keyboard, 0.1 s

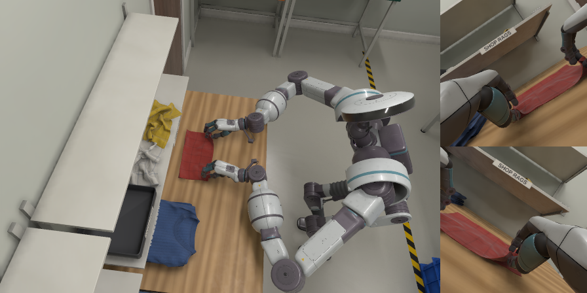R 38 1376 1060, -63 78 1, -78 -63 1, 12, tips 21 42 153, 30 74 155, 6 74 154. L 36 1378 824, -61 78 12, 77 62 -14, 13, tips 22 -41 153, 30 -75 155, 5 -74 154. Base. Camera 2194, 5 81 58, 100 -7 0

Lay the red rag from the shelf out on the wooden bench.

R> z3 thumb 0 -2 0 index 0 3 0 middle 0 2 0 L> d1 r1 s1 z3 thumb 0 2 0 index 0 -2 0 middle 0 -2 0
